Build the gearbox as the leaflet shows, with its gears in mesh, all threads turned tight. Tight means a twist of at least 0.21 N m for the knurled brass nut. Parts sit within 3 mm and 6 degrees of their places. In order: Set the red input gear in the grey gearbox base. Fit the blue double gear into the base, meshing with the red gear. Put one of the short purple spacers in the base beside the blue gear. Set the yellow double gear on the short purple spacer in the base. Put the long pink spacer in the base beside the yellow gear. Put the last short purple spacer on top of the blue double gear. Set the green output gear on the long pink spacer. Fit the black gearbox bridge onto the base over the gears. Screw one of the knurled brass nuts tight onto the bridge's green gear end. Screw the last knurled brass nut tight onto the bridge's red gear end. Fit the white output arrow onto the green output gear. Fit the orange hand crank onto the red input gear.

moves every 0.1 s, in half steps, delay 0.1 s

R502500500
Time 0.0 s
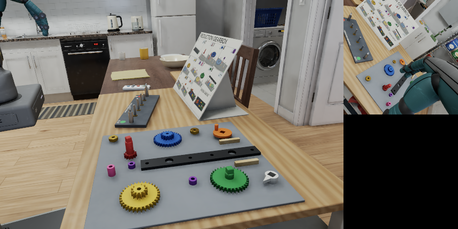C522 R416504397500600500594500534080t513490603i520589604m505590605e349455450

hold
Ri501500500
Rm501500500
Ri502500500m502500500
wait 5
R502504500
R502518500e500518500
R502538500e500536500
R502554502e500550500
R502560502e500554500
R502558502e500554500
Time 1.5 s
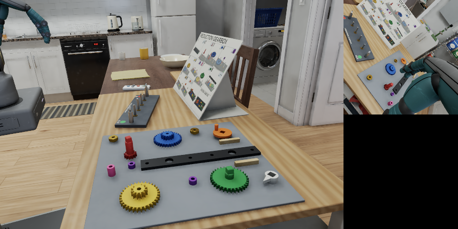C522 R416511397500600500594500534080t513490603i520589604m505590605e349462450

R502548500e500554500
R502530500e500544500
hold
hold
hold
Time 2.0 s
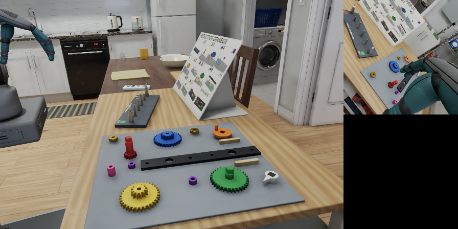C522 R416519397500600500594500534080t513490603i520589604m505590605e349470450

R508522499500504500500t500501500i500497501m500499500
R518544498500510500500t500506501i500491501m500493500
R540568497500524502500t500511501i500486501m500488500
R562580497500538500500t500515501i500488500m500488500
R580586496500552500500t500513500i500490500m500488500
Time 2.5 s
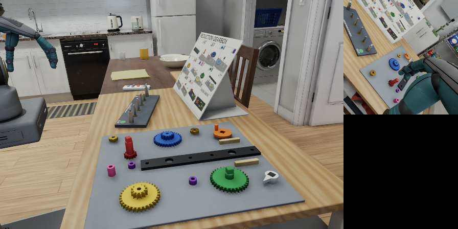C522 R420526396500600500597500526069t513497604i520578606m505581605e350469449

R592586495498558500500t500512500i500489500m500488500
R600582494498564500500t500506500i500495500m500488500
R606578493498566500500t500506500i500496500m500495500
R608574493498568498500t500501500i500500499
R610570495498570498500t500510499i500495499m500497499
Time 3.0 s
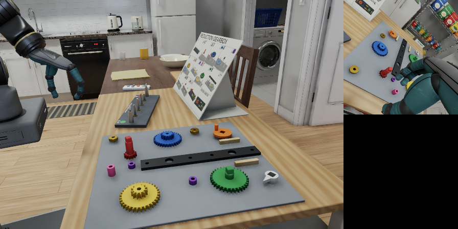C522 R439544395498600501598502482043t513511605i520568606m505567605e358470441

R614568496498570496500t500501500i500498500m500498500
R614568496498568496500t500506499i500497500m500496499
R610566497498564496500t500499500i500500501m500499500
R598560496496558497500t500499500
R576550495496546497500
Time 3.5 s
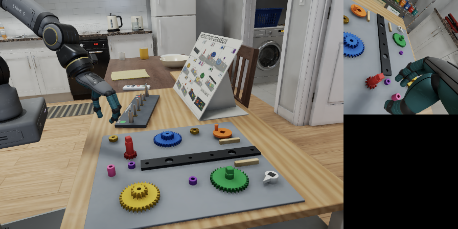C522 R462559394498600502578503438035t513516604i520564605m505564605e379477436

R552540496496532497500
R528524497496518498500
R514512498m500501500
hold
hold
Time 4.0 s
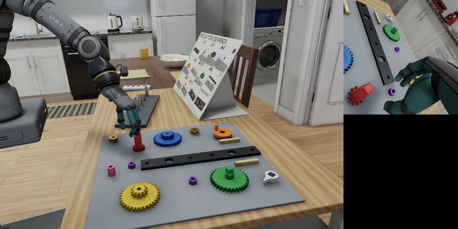C522 R470566393499600500566500425038t513514604i520565606m505565605e388482439

hold
R508496517500496500500
R515492537500490498500
R523494556500482498500
R526504563500480500500
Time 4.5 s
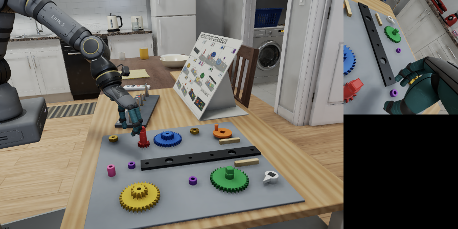C522 R472565397500600500568500427038t513514604i520565606m505565605e387481440

R522526550500484500500
R514548531500490500500
R505556511
R500550504
R500532502
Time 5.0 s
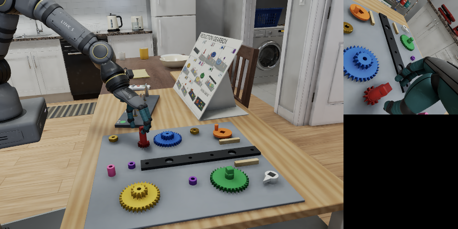C522 R475573405500600500574500433038t513514604i520565606m505565605e391484442

hold
hold
hold
hold
R500484500
R500468500
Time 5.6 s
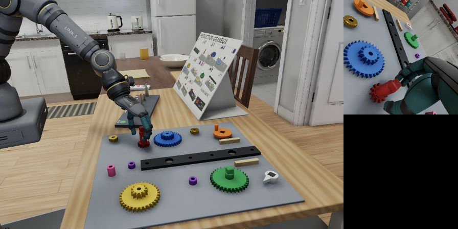C522 R475575405500600500575500433038t513514604i520565606m505565605e392485442

R500448500
R500442500
R500454498
hold
hold
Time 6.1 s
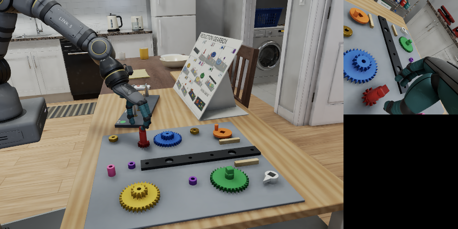C522 R475566405500600500574499433038t513514604i520565606m505565605e388481441

hold
hold
R508502513
R513510525502500502500
R513528525
R508546513
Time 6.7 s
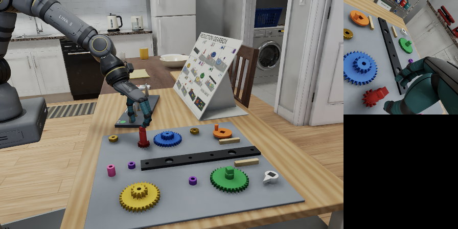C522 R476566407500600500575500433038t513514604i520565606m505565605e389482442

R502552504
R500546502
R500528500
hold
R500504500
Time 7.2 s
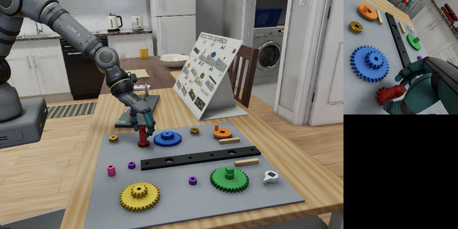C522 R477575408500600501574501433038t513514604i520565606m505565605e393485443

hold
hold
hold
Rt500505500i500494499m500496500
hold
Ri500494499m500496500
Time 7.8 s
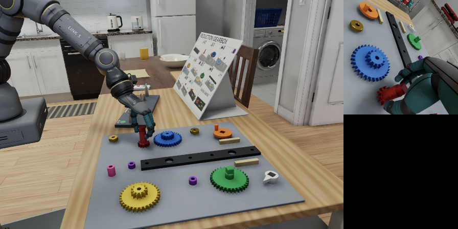C522 R477575408500600501575501433032t513517604i520561605m505562605e393485443

Rt500504500i500496500m500496500
Rt500503500i500497500m500496500
Rt500503500i500497500m500496500
Rt500504500i500496500m500496500
Rm500496500
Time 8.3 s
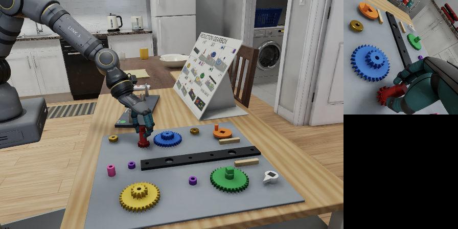C522 R477575408500600501575501433022t513522604i520555605m505557605e393485443

Rt500504500i500496500m500496500
Rt500504500i500496500m500496500
Rt500504500i500496500m500496500
Rt500499500i500496500m500501500
Rt500505498i500499499m500498499
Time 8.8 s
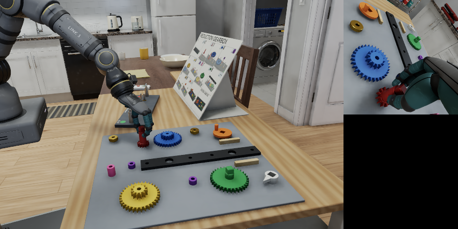C522 R477575408500600501575501433015t513524605i520551605m505553605e393485443

Rt501512497i499497499m500495498
Rt501513496
Rt501511497i499496498
R500488504500498500500i499494498m500494498
R499470510500496500500
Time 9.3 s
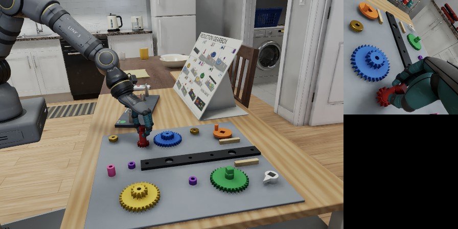C522 R477575408500600501575501434013t513527604i520551605m505553605e393485443

R496452533500490500500
R494442565500482500500
R492444598500472500500
R490452618500466500500
R487462626500464500500
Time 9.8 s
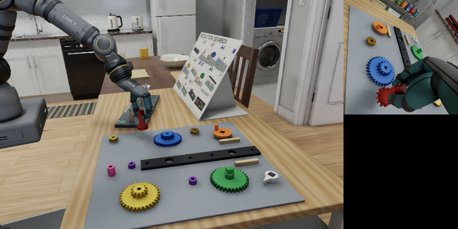C522 R476564423500600500583500445013t513527604i520551605m506553605e385479446

R488468630500464500500
R488472632500464500500
R488476632500462500500i499495499
R488478632500462500500
R486482633500462502500
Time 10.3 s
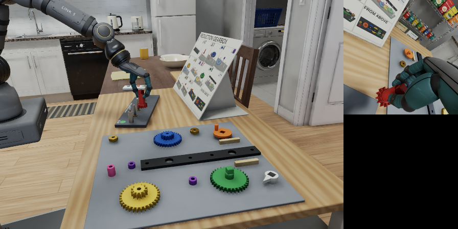C522 R472558453500600500596499472013t513527604i520551605m506553605e377475451

R486484633500462502500
R488486634502462502500
R488486634502462500500
R488490634502462500500m499493497
R488492630500464500500
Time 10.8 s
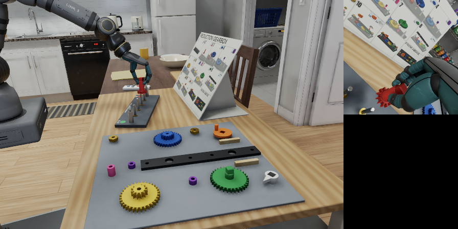C522 R470555479500600500600500497013t513527604i520551605m506553605e376475454

R489498622500466500500
R490502604500470500500t501511497i499495498m500494498
R492508580502476500500
R494510553502484500500
Rt500510497
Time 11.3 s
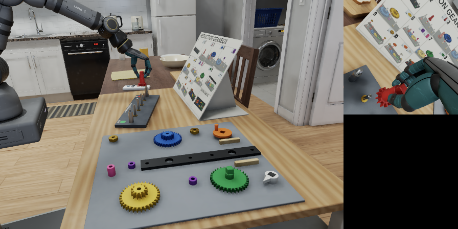C522 R468556500500600500598500517012t513526604i520551605m505553605e379477458

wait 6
R502498498
hold
hold
hold
R504500498500498500500
R506504497
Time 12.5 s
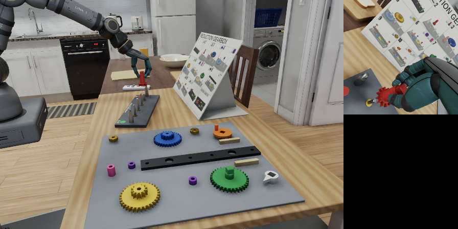C522 R468556501500600500598500519013t513526604i520551605m505553605e380477459

R506518497
R504532500
R502542500
R500544500
R500530500
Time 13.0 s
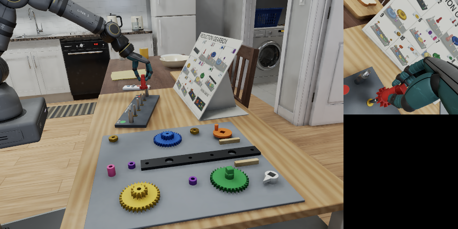C522 R468562501500600500598500520013t513526604i520551605m505553605e382479460

R500518498
R500512498
R500512498
R502510500
R502506500
